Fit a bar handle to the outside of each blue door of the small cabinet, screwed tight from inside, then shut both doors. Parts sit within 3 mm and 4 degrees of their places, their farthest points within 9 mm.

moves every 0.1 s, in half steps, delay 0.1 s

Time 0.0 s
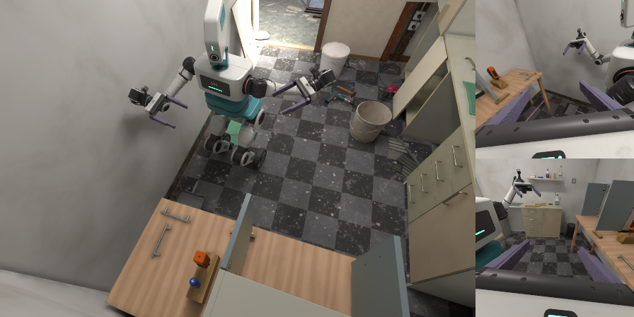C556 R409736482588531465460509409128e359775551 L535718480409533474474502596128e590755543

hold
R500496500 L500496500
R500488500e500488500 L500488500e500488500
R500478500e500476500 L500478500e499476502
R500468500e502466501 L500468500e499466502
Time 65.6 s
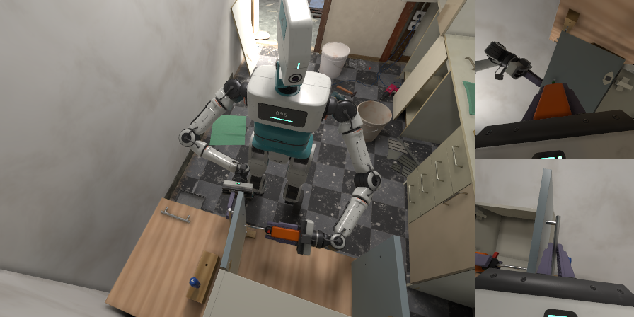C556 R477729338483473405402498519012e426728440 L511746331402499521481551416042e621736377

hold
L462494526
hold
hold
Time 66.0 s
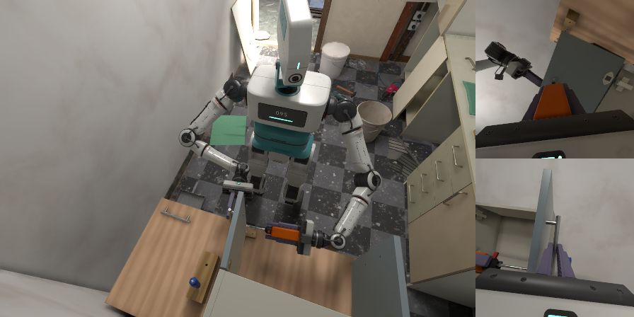C556 R477729338482473405402498519012e426728440 L511746331402499521482550416042e621736377

hold
hold
hold
hold
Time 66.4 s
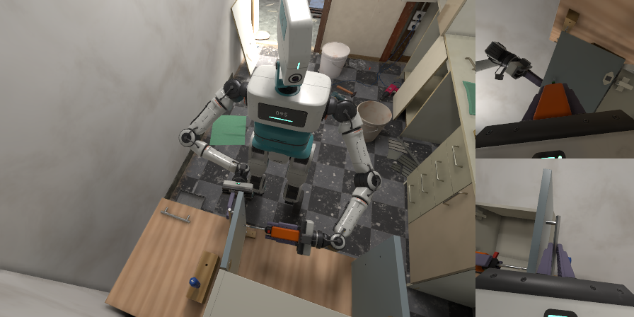C556 R477729338482473405402498519012e426728440 L511746331402499521481550416042e621735377

hold
R540502498502486497500 L471496521499506502500
R528502499502490497500 L482496514
R514502498501494496500 L495498506500504500500
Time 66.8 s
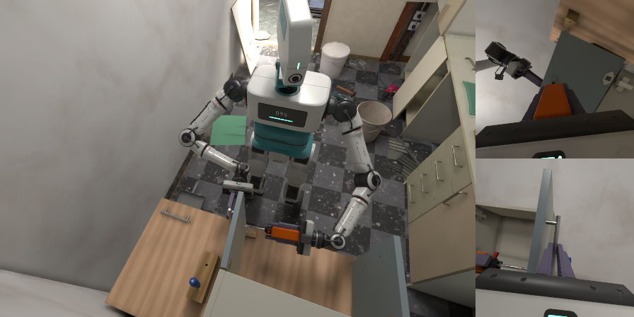C556 R477729338482473405402498519011e426728440 L511746331402499521481550416042e621735377

R503500500500496497500 L506498499500502500500
R499500502501498496500
R498498503502500497500 L496500502
R499498502
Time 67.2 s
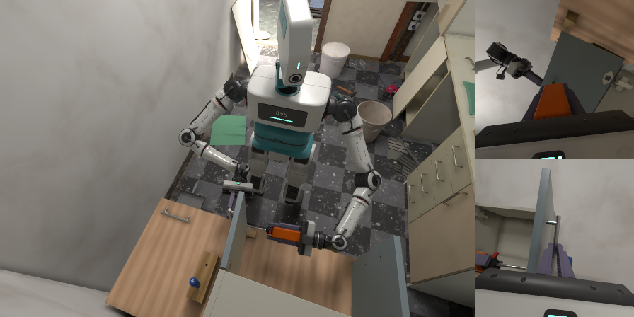C556 R477730338483474405402500517011e426728440 L512746330402499522481550416042e621735377

hold
R501500498499500502500
hold
R500500497497500500500e503496492
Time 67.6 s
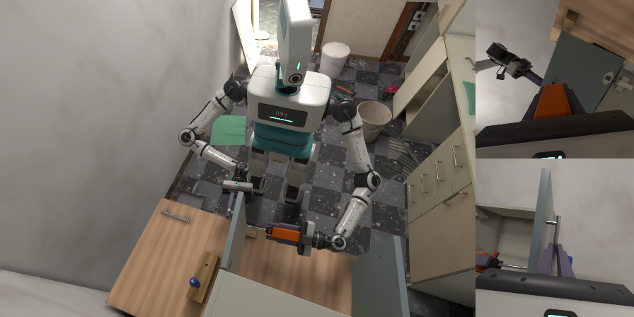C556 R477730338484474405401500517011e426728440 L512746331402499522481550416042e621735377

R501498496
R500498497497502500500
R500496497
R501496498500500500500
